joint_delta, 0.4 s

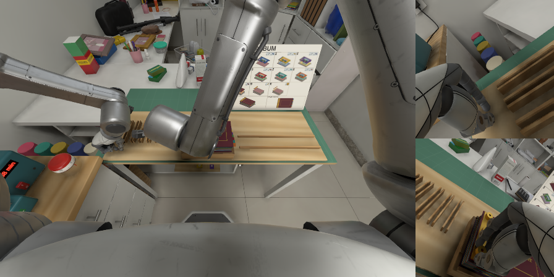R joints 132 15 -116 137 65 -63 161, 417 86 113, 0 0 -100, 99 -12 0, 8, tips 16 38 134, 26 63 136, 7 62 135, -11 47 60. L joints 97 70 -122 122 -108 84 -18, 431 386 24, 0 0 -100, 0 -100 0, 0, tips 17 -41 133, 18 -62 134, 7 -47 79, -11 -44 69. Torso joints 618. Base. Head 0 55. Camera 125 1 538, 57 0 -82, 0 -100 0

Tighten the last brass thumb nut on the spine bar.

R484531467518378531433503t500498499i500502500m500503500r501499501 L494496499496498496501503t500504501i499496501m500500500r500500500 B500500500 E500500
